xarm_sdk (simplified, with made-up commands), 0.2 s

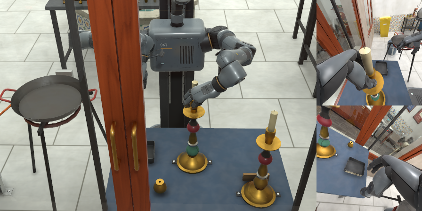R 412 -175 248, 0 0 -100, 95 -32 0, 60, tips 17 8 123, 27 85 125, 6 85 124, -13 40 67. L 633 54 355, -43 -19 -88, -41 91 0, 40, tips 17 -18 123, 26 -75 125, 6 -75 125, -13 -41 67. Base. Camera 1890 -46 1314, -79 -3 -61, -1 100 -3
right.set_servo_cartesian([412.3, -175.1, 248.0, 179.8, 0.0, 71.1])
right.set_gripper_position(533)
right.move_thumb(16.9, 8.2, 123.4)
right.move_index(27.0, 84.9, 124.9)
right.move_middle(5.6, 85.1, 124.4)
right.move_ring(-13.1, 40.3, 66.7)
left.set_servo_cartesian([633.3, 53.8, 354.7, -179.9, -28.1, -156.0])
left.set_gripper_position(358)
left.move_thumb(16.8, -18.1, 123.4)
left.move_index(26.1, -74.9, 124.7)
left.move_middle(5.6, -75.1, 124.8)
left.move_ring(-13.1, -40.6, 66.6)
base.move(0.0, 0.0, 0.0)

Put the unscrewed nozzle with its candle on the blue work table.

right.set_servo_cartesian([411.6, -173.9, 248.7, 179.8, 0.0, 71.1])
right.set_gripper_position(535)
right.move_thumb(17.0, 8.2, 123.4)
right.move_index(26.7, 85.1, 124.9)
right.move_middle(5.6, 85.3, 124.3)
right.move_ring(-13.1, 40.3, 66.8)
left.set_servo_cartesian([633.1, 55.5, 355.7, -180.0, -27.9, -155.7])
left.set_gripper_position(357)
left.move_thumb(16.3, -18.4, 123.7)
left.move_index(25.9, -74.8, 124.6)
left.move_middle(5.6, -75.5, 124.8)
left.move_ring(-13.2, -40.6, 66.7)
